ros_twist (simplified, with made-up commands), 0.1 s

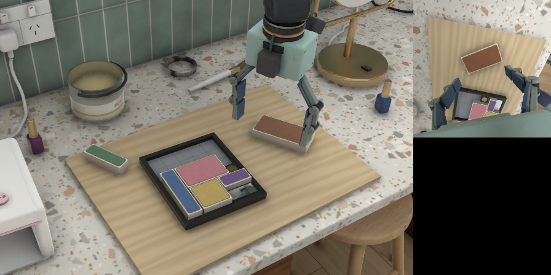R 549 72 58, -1 1 -100, -75 -67 0, 118. Camera -165 407 682, 73 -22 -64, -28 -96 2

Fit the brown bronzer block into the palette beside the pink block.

twist: {linear: {x: 0.046, y: -0.102, z: -0.034}, angular: {x: 0.04, y: -0.01, z: 0.25}}
gripper: {position: 0.118}
